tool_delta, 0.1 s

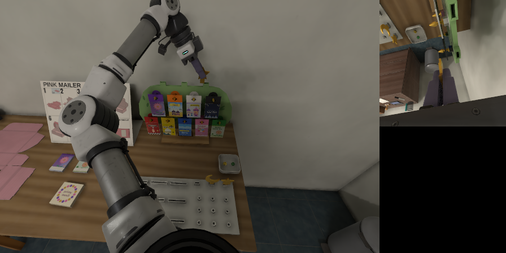R 44 270 548, 50 86 -3, 6 0 100, 4. Base. Camera 1402, 0 69 72, 100 0 0

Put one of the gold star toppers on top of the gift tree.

R498504502500499501497 B500500500
